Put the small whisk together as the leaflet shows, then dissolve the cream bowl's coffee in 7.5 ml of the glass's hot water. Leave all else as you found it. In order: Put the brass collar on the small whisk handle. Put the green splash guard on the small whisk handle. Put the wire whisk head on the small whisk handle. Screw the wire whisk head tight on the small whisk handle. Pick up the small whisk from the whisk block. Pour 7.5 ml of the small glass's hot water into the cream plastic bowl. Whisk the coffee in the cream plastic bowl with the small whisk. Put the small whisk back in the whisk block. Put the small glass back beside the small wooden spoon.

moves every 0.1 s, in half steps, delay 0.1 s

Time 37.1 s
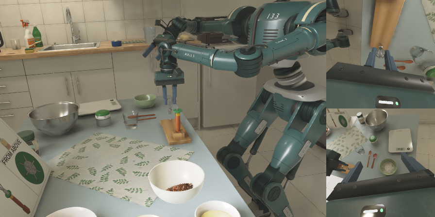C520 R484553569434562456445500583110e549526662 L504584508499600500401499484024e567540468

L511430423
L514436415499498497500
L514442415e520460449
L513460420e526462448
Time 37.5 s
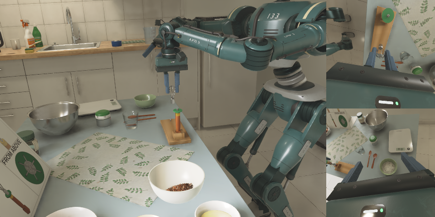C520 R484553569435562456445500583110e549526662 L507569490500600500401500484024e571532456

L512482426e526478455
L509500436
L509508448
L506508466
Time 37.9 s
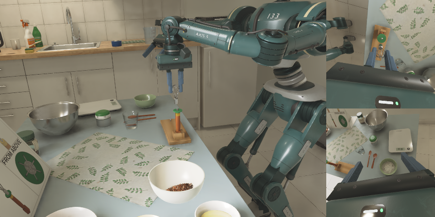C520 R484553569435562456445500583110e549526662 L510567475500600500401500484024e577530447

L502506482
L500502493
hold
hold
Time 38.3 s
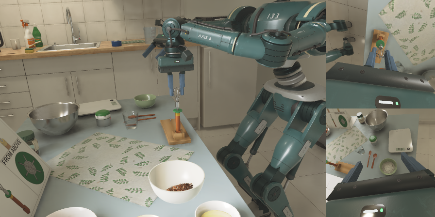C520 R484553569434562456445500583110e549526662 L510568473500600500401500484024e578530446

hold
L502504501
L502506501
L502508501
L502508501
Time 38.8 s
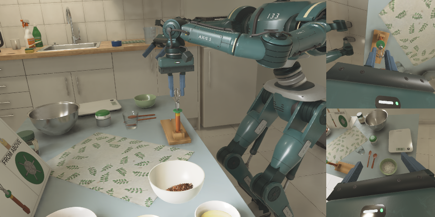C520 R484553569434562456445500583110e549526662 L510569473500600500401500484024e578531446

L500508500
L500508500
L500504500
hold
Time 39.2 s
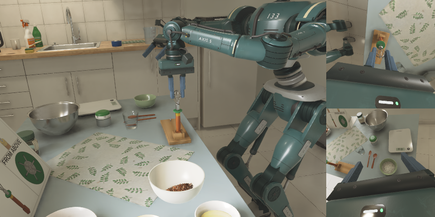C520 R484553569434562456445500583110e549526662 L510570473500600500401500484024e578532446

hold
L500502500500544500500
L500502500500588500500
L500502500500602500500
L498502499501602498500e502488497
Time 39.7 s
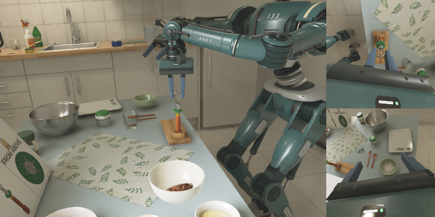C520 R484553569434562456445500583110e549526662 L510570473500600500403500525024e578531445

L498502499501604498500
L500502500500602500500
L500502500500602500500
L500502500500602500500
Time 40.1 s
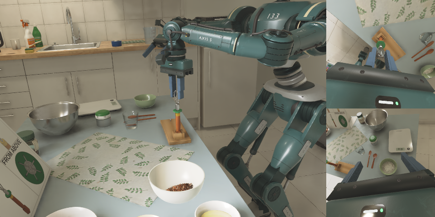C520 R484553569434562456445500583110e549526662 L510570473500600500450500587024e578529445

L500504500500600500500
L500504500501602498500e501492498
L500502500501602498500
L500502500500602500500
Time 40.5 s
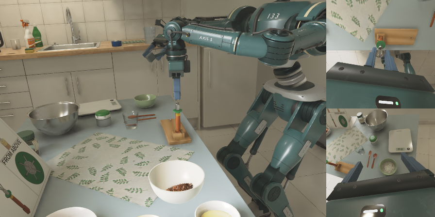C520 R484552569434562456445500583110e549526662 L510570473500600500525500597024e578528445

L500502500500602500500
L500502500498600499500
L500502500498602499500e501490498
L500502500500602500500
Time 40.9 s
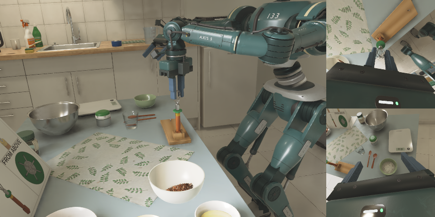C520 R484553569434562456445500583110e549526662 L510570473500600500586500551024e579527444

L500502500501604498500
L500502500501602498500
L500502500500602500500
L500502500500602500500
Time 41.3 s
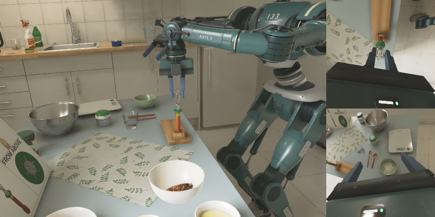C520 R484553569434562456445500583110e549526662 L510571473500600500597500475024e579527444

L500502500500602500500e501494498
L500502500500602500500
L500502500498602499500
L500502500498602499500
